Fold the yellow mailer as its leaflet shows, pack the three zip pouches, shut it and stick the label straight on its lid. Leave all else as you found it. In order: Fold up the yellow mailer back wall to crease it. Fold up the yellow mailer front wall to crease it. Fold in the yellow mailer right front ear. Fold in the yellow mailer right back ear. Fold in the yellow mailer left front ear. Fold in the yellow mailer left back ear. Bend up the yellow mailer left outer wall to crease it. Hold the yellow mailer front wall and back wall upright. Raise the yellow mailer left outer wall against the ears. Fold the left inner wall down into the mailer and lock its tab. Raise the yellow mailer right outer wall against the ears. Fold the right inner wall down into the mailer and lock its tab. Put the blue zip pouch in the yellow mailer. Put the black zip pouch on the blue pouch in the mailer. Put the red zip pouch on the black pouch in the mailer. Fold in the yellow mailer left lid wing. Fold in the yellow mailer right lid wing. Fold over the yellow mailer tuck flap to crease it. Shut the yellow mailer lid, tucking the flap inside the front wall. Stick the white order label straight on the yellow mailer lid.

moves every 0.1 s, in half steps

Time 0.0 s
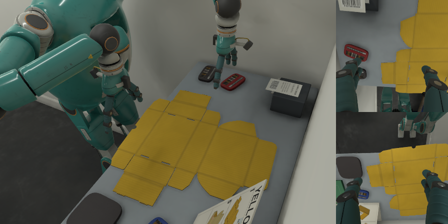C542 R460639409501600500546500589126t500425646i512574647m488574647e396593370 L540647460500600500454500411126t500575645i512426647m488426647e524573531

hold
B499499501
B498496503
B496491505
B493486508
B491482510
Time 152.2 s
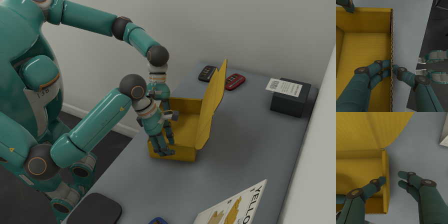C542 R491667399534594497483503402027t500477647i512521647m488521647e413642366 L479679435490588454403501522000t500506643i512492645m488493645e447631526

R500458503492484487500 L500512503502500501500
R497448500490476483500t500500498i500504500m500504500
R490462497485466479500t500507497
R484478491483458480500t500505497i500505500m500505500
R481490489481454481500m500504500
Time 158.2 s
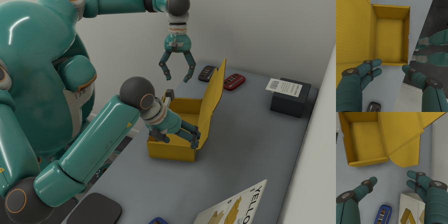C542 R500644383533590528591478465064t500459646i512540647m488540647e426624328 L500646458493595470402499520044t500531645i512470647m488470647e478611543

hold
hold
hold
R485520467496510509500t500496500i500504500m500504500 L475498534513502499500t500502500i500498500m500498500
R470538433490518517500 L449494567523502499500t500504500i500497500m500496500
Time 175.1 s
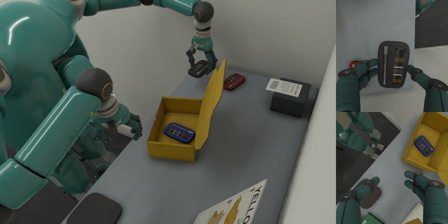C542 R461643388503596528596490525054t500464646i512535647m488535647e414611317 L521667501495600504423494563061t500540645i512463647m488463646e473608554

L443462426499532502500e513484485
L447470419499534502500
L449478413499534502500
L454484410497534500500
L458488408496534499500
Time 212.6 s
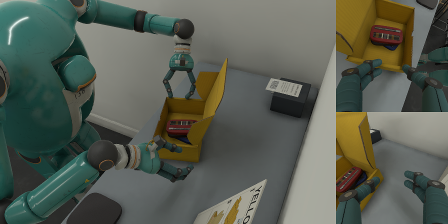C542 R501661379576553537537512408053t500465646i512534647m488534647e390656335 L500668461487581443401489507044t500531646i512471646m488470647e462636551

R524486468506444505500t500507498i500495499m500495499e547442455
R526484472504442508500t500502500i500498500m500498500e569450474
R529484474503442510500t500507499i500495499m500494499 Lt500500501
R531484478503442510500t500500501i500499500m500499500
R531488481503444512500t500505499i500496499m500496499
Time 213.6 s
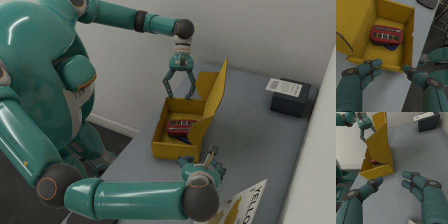C542 R514655373504557582593529476040t500471645i512528646m488528647e438627340 L500668461487581443401489507044t500532646i512471646m488470647e462636551

R517514572508490503500t500499500
R513514581513500499500
R502510571516496499500
R495498558517486497500
R493492550514486498500
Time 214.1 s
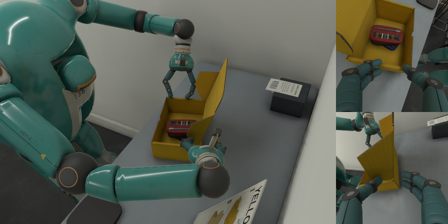C542 R515657392495548588594531488041t500471645i512528647m488529647e444631349 L500668461487581443401489507044t500531645i512471646m488470647e462636551

R497490548511492498500m500499500
R503490547508498499500t500504499i500497499m500497499
R509494546507500500500t500508498i500494498m500493498
R512500541t500516496i500487497m500488497
R514504532503502500500t500522492i500482495m500482495
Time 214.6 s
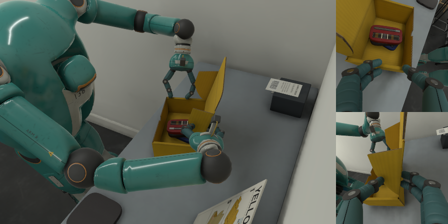C542 R516655404493541591595531494031t500476644i512524645m488524645e445633354 L500668461487581443401489507044t500531645i512471646m488470647e462636551

R510504520503506500500t500522491i500482495m500483495
R507502510502508501500m500485495
R507500508500508500500t500515494i500486496m500484495 Lm500499500
R506500505500508500500t500512496i500488497m500485496
R508500503500508500500i500489497
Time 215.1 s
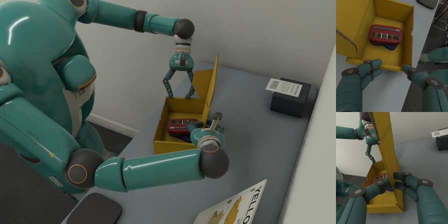C542 R518655407498540592595530489001t500492639i512510642m488511642e444635355 L500668461486581443401489507044t500532645i512471646m488470647e462636551

R506500505499508502500t500512495i500489497m500486496
R507498508499508502500t500514494i500489496m500486495
R508500506500508500500i500489496m500485495 Lm500499500
R506502505500506500500t500515493i500488495 Lt500499500
R502504504502504501500i500487495m500484494
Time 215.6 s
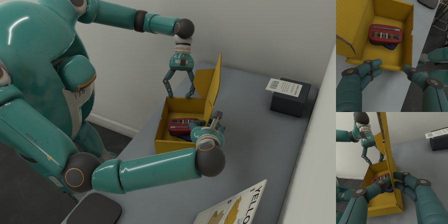C542 R520654407505541591593530481000t500492641i512509644m488510644e442637354 L500668461487581443401488506044t500532645i512471646m488470646e462636551

R500502503t500515493 Lt500499501
R497502500t500514494i500488495m500486494
Rt500508497i500492497m500490497 Lt500498501m500498501
R496502499t500504499i500496498m500494498
R496502499t500501499i500498499m500497499
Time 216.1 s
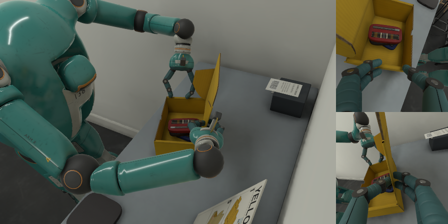C542 R519654407506540591593531481001t500492642i512509644m488511645e441638353 L500668461487581443401488506044t500531645i512471646m488470646e462636551

R497502498502500501500t500500499i500499500m500499500
R497500498t500499500i500501500m500501500
R495500494t500501499i500500499m500499499
R493500482t500500499i500500499m500500499
R492500470t500499499i500501499m500500499 Lm500499501
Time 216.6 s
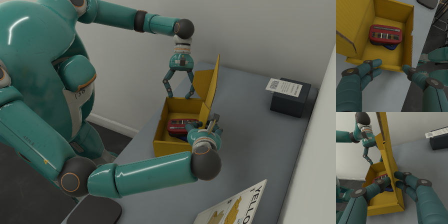C542 R518654406505540592593531481006t500490642i512512645m488514645e440639352 L500668461487581443401489507045t500531645i512471646m488469647e462636551

R493498462503500500500t500486501i500513500m500512500
R490500456t500490502i500509501m500507501e488492476 Lm500501500
R489502437t500482503i500516501m500514501 Lt500498501
R489502420i500511501m500510501
R492502440
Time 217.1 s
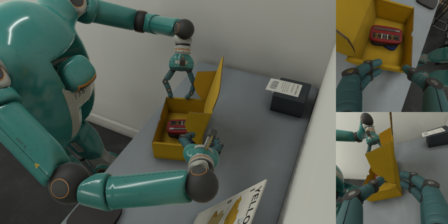C542 R514654390506539592593531481037t500472645i512527646m488527646e437636345 L500668461487581443401489507044t500531645i512471646m488469647e462636551

R497502478500500500500
R501502498
Lt500499501
hold
R502500501498500499500t500498500i500501500m500501500
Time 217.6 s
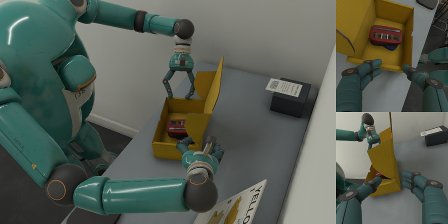C542 R514654387506539592593531481044t500469645i512530646m488530646e437635344 L500668461486581443401489507044t500531645i512471646m488469647e462636551

R506474502491500481500
R508446503484500461500t500497500i500503500m500502500
R508428506478500452500
R506426509477502453500t500497500i500503500m500503500
R507424515474502454500 Lt500499501
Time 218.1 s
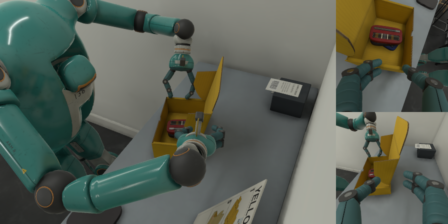C542 R515640388520548585598497478049t500466645i512533646m488532646e432634339 L500668461487581443401489507045t500531646i512471646m488469647e462636551

R509424521473502456500t500497500i500504500m500504500
R512428534468504462500
R515438548467508471500t500497500i500504500m500504500
R515452553467508481500t500495500i500505500m500505500
R516466556469510488500t500496500i500503500m500504500
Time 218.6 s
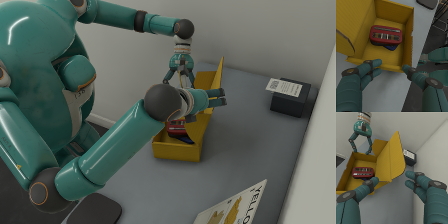C542 R519622398541562567590461481058t500462645i512537646m488537646e435626336 L500668461487581443401489507045t500531646i512471646m488469647e462636551

R518476560470512493500t500493500i500506500m500507500
R520482564470512498500t500497500i500503500m500503500
R522488565468514499500t500492500i500508500m500508500
R521494563468516499500t500497500i500503500m500503500
R519502559468516499500t500491500i500509500m500509500
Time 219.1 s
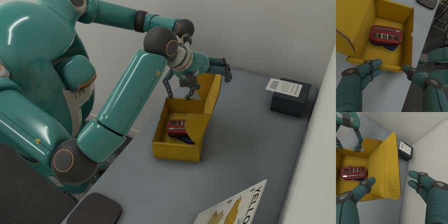C542 R524618414550576541586452483074t500454645i512545646m488545646e449614346 L500668461486581443401489507045t500531646i512471646m488469647e462636551

R518508550471514499500t500498500i500503500m500503500
R515516533477512498500t500497500i500504500m500504500
R510524517481510496500t500503500i500497500m500497500
R508530506485508494500t500505500
R506532502488506493500t500504500
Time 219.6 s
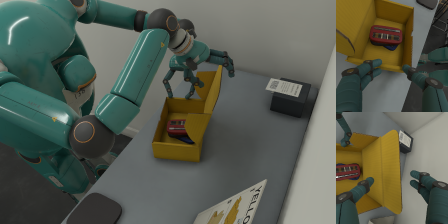C542 R527622422556580519583446484077t500453645i512547646m488547646e456609355 L500668461486581443401489507045t500531646i512471646m488469647e462636551

R504534501490506493500t500504500i500495500m500495500
R504532501491504491500
R503526500491504481500
R499516502491502471500t500505500i500496500m500496500
R496510502490502466500t500501500i500499500m500499500e484520481
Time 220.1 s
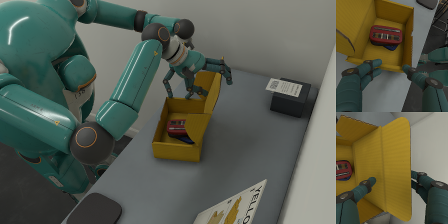C542 R527629422566574510575435486069t500456645i512542646m488542646e454614354 L500668461486581443401489507045t500531646i512471646m488469647e462636551

R494510501492502464500e484520481
R494510501492502464500
R494512501492502464500
R493510502492500464500 Lt500499500
R490510503493500465500t500499500i500501500m500501500
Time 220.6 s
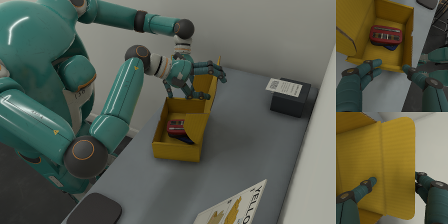C542 R526630422589546504546412491067t500458645i512543646m488541646e450621351 L500668461486581443401489507045t500531646i512471646m488469647e462636551

R490510503493500465500
R490512503493500462500i500499500
R490516503493500462500t500498501i500498501 Lt500499501
R490520503493500462500t500497501i500497501e477536498
R490522503493500462500i500496500e478536499
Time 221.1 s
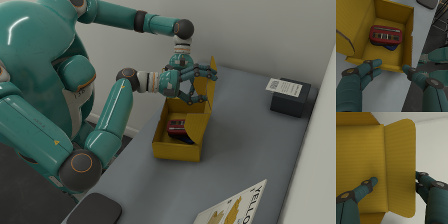C542 R522631423599515501515401497067t500460645i512546647m488543646e444631350 L500668460487581443401489507044t500531645i512471646m488469647e462636551

R489526502493500462500i500493500m500498500e474540501
R486534502493500462500t500494501e472544504
R485540504492500464500t500499501i500498500m500499501
R482552504493498475500t500507500i500495500m500495500
R482558504496498492500t500516497i500489499m500488499
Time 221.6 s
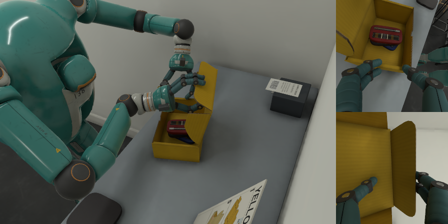C542 R517638424599485502484401502068t500460646i512546647m488543647e437641351 L500668461487581443401489507044t500531645i512471646m488469647e462636551

R485550504501500513500t500525494i500480498m500480497
R489536502504500528500t500523493i500479497m500479497e497502498
R493528500506500536500t500491502i500495500m500496500e505492494
R496522499506502536500e508490496
R498516499504502525500i500505501m500504501
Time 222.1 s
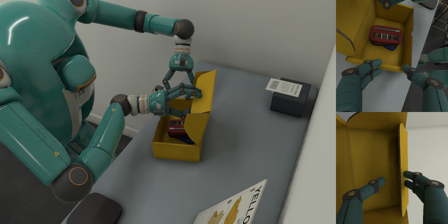C542 R513647425600506502506400498047t500472644i512534646m488536647e436642350 L500668461486581443401489507044t500531645i512471646m488469647e462636551

R501508498502502514500t500493501m500499500 Lt500500502
R498492499501500518500t500496500i500501500m500498500
R492474501503500530500t500497500i500501500m500498500
R489464502506500536500t500497500
R489464502507500538500t500495500i500503500m500501500
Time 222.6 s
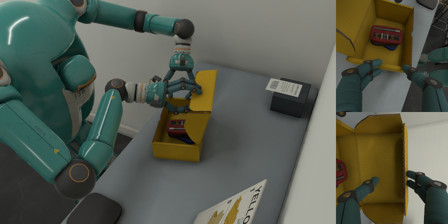C542 R511643425596526503527404495060t500462645i512539647m488540647e440638350 L500668461487581443401489507045t500531646i512471646m488469647e462636551

R494464501507500535500i500504500e531460505 Lt500499500
R500464500507500535500t500496500i500504500m500501500e534456508
R504466498507500535500t500495500i500504500m500504500e530458510
R504468501508500536500
R504468501508500536500t500494500i500505500m500506500
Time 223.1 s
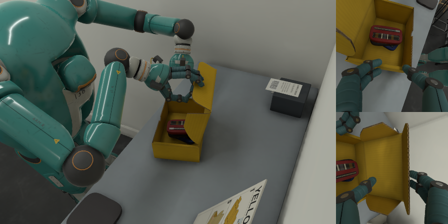C542 R510634425583555506556418489070t500456645i512543647m488543647e447627352 L500668461487581443401489507045t500531646i512471646m488469647e462636551

R504472501507498535500
R503482500503498522500i500503500
R503494500501500508500
hold
hold
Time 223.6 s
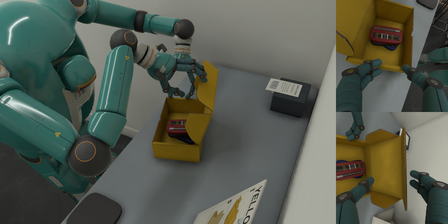C542 R510630425573568509569428487078t500452645i512547647m488547647e451623354 L500668461487581443401489507045t500531645i512471646m488469647e462636551

hold
hold
hold
R503504500
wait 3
R505506486509480504500t500498500i500502500m500501500
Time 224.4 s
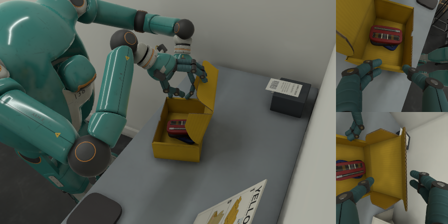C542 R510630425572568511569429488078t500452645i512547647m488547647e451623354 L500668461487581443401489507045t500531645i512471646m488469647e462636551

R507506473517462507500t500497500i500503500m500503500
R505498466521458515500i500503500
R500486473518462526500t500496500i500504500m500504500
R495474486516472536500
R494464498510484544500t500497500i500504500m500504500
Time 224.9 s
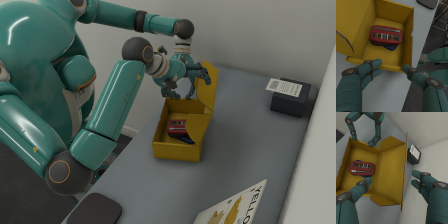C542 R509627419548577542585447501087t500447645i512551647m488551647e443621342 L500668461487581443401489507045t500531645i512471646m488469647e462636551

R493458510503494550500t500498500
R495456516498504550500t500497500i500503500m500503500
R500462524491512550500
R505468531486518547500t500497500i500503500m500503500e551418562
R511478533483522544500e542406561
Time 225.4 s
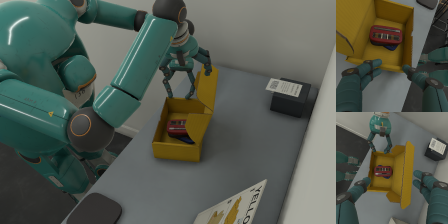C542 R508618424515592537599485497093t500444646i512555647m488554647e457603355 L500668461487581443401489507045t500531645i512471646m488469647e462636551

R520490527480524540500t500498500e533410564
R531518518482520531500e524438565
R544548507484516525500e520474564
R551570498489508522500
R550578492495502516500
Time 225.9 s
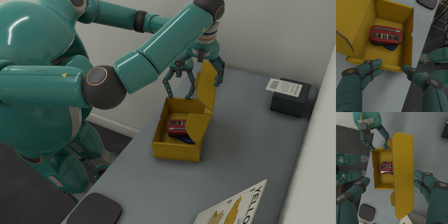C542 R517627428489597521597515482097t500442646i512556647m488556647e464590373 L500668461486581443401489507045t500531645i512471646m488469647e462636551

R529574494497500508500
R500564497 Lt500499501
R461532506
R432500512500500500500
R417494516499500502500
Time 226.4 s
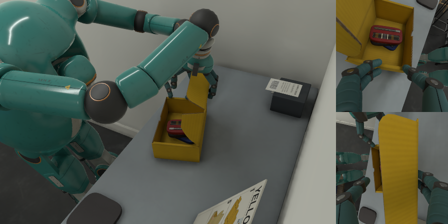C542 R509636429487597520597516482097t500442646i512557647m488557647e463598370 L500668461487581443401489507045t500532645i512471646m488469647e462636551

R411506517e484510451
R414522516e484502454
R426534513499498504500t500504500i500496500m500501500e488512466
R457532508500498510500t500506500i500498500m500497500
R489522502502500511500t500508500i500496500m500495500
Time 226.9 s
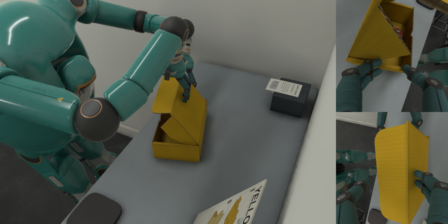C542 R491642432484597519596520482093t500446646i512555647m488558647e459602360 L500668461486581443401489507044t500531645i512471646m488469647e462637551

R504516501502500511500
R507518500502500511500m500496501 Li500499501
R506522499497500500500t500502501i500497501m500496501
R506526499494500488500t500502500i500497500
R510528500493498480500t500502500m500496500
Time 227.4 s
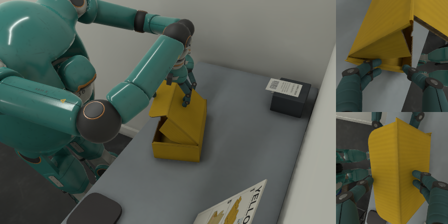C542 R492647432486597517597518482085t500451646i512551647m488554647e459604361 L500668461487581443401489507045t500531646i512469647m488469647e462636551

R516532499491498479500t500503500i500498500
R520532497493500480500t500504500i500498500m500496500
R520532497496500482500t500505500i500497500
R516532495496500482500m500497500
R512530497496500485500t500504500i500497500m500497500
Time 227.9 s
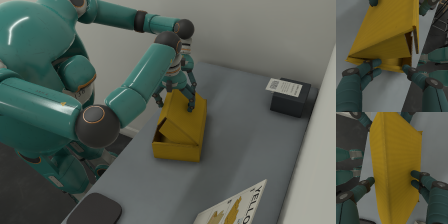C542 R496654432502599512598500482079t500454646i512548647m488550647e458606360 L500668461487581443401489507045t500531646i512469647m488469647e462636551

R508520499497500490500i500497500m500497500 Li500500499
Rt500504500m500497500
Rt500504500i500497500m500497500
Rt500505500m500497500
Ri500497500m500496500
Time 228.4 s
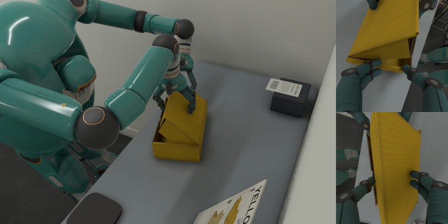C542 R497656431506599511598496482074t500456646i512546647m488548646e458607359 L500668461487581443401489507045t500531646i512470646m488469647e462636551

Rt500506500i500496500m500495500
R500504500i500495500 L499518502
R489518502499500492500m500495500 L499498502
R478534503498500486500 L501476506
R471536506 L506460526
R471530506500500503500 L510458554t500501500
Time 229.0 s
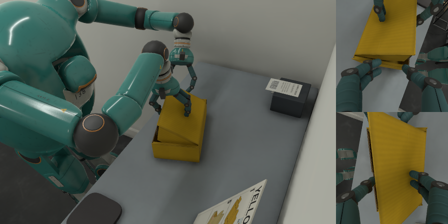C542 R493661432514599510598488482072t500457646i512545647m488548646e457610357 L501663464488582444401490507044t500530646i512470646m488469647e463634553

R469520505503500520500m500494500 L512464568t500501499
R468514506506500529500 L512470565
R468512506506500529500t500506499i500494500m500492501 L508482540
R462516507505500524500t500507499m500490501 L502494514502500501500
R462522507505500521500t500508499i500494500m500489501
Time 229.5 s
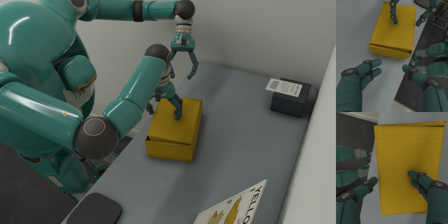C542 R485664434495599513598507482065t500462645i512541647m488547646e456613358 L503657476488582444401490507045t500531645i512470646m488469647e460628560

R465524507504500518500t500506499i500494499m500487500
R479514505502500511500t500493500i500502500m500497500
R492502501
R497486500t500492501e503486500
R498484499
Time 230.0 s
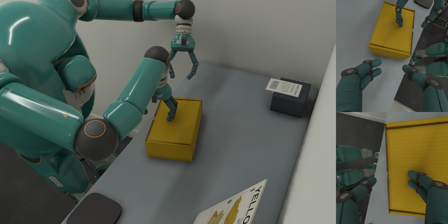C542 R481664434490598514597513482068t500457645i512542647m488542646e456614358 L503657475488582444401490507045t500531645i512470646m488469647e460628560

L500502500
hold
hold
R500472500 L497500500
R500450500 L497502500
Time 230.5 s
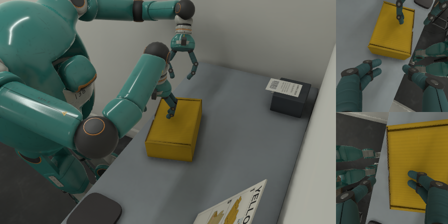C542 R481661434489598514597514482069t500456646i512542647m488542646e456612358 L502657475488582444401490507045t500531645i512470646m488469647e460628560

R500460503m500501500 L497502500
R499488502
hold
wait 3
L499502502
hold
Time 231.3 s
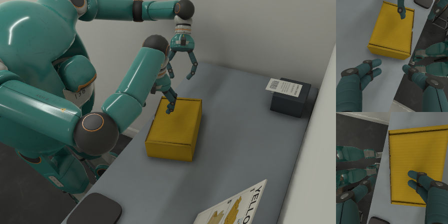C542 R481656434489598514597513482070t500456646i512542647m488543646e457609358 L502657476488582444401490507045t500531645i512470646m488469647e459628560

hold
hold
R509494467501476498500t500502500i500498500m500498500 L538506503500498476500t500498500i500501500m500502499
R521488434499452494500t500509499i500493500m500493500 L576514504501498451500t500494499i500504500m500505499
R529486420500444493500t500505500i500495500m500495500 L592516503501498444500t500498500i500501500m500502500
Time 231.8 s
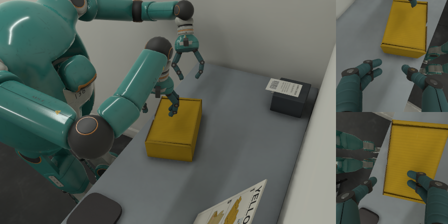C542 R484654425489599512599511504062t500460645i512539647m488540647e455608354 L513659476507583444401513506040t500528645i512471646m488472646e459629561

R528486421500442493500t500505500i500495500m500495500 L592518503502498442500t500493498i500505499m500506499
R527486418499442492500t500505500i500495500m500495500 L594518504502498442500t500499500i500501500m500501500
R527486418499442492500i500495500m500495500 L594518504502498442500t500495499i500504499m500504499
R529484417499442492500t500505500i500495500m500495500 L594518504504496441500t500501501i500500501m500500501
R530484415499442492500t500505500i500495500m500492500 L594518504504496441500t500497500i500503500m500503500
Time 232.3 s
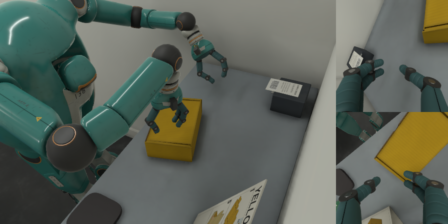C542 R491650403492600506584503554049t500467645i512533647m488533647e449603343 L539663477549569447421561505034t500525645i512474646m488475646e457635559

R529484412498442493500t500505500i500495500m500495500 L594520504504496441500t500501501i500500501m500500501
R526486417498446493500t500505500i500495500m500495500 L595518502504496441500t500496499i500503499m500503499
R516490447499466494500t500505500i500495500m500495500 L592518503504494441500t500501501i500501501m500500501
Rt500504499i500497499m500496499 L592518503505492442500i500499500m500500501
R503500500t500512497i500491498m500490498 L589520503505492442500t500499500i500501500m500502500
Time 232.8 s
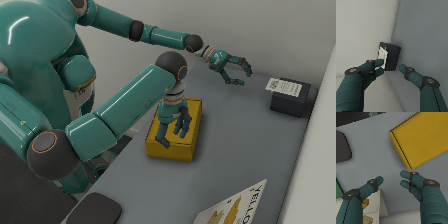C542 R496648389495600503563501577035t500474645i512526646m488526646e444600336 L565667478580536452463593506032t500525645i512475646m488476647e455646549

Rt500503500i500498500m500498500 L582516503505494446500t500501500i500501500m500501500
Rt500508498i500493499m500494499 L549512501505496466500
Rt500495502i500502501m500503501 L518504499t500501500
L501500498500498497500
hold
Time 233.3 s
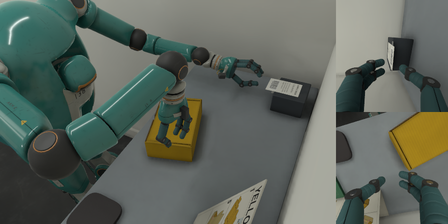C542 R496648389496600503564501577031t500476645i512523646m488523646e444600337 L573668478587519455482598508031t500525645i512476646m488477647e457651539

R500502500
L504502498t500498500i500503500m500502500
L513506492500500497500t500496499i500503499m500504499
L526508484499502494500t500498500i500503500m500504500
L531510481498504493500t500497499i500503499m500504499
